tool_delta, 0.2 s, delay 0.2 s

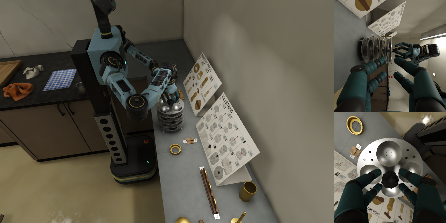R -17 733 859, 0 100 0, -78 0 62, 36, tips 18 -26 131, 19 26 131, -19 27 131, -19 -26 131. L -72 763 1106, 32 5 -95, 0 -100 -5, 15, tips 19 15 131, 19 -16 131, -19 -16 131, -19 15 131. Base. Camera 945, -3 69 72, 100 5 0

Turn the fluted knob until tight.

R500500500500500384499i500500500m500500500r500499500 L500500500t500501500i500500500m500500500r500500500 B500500500
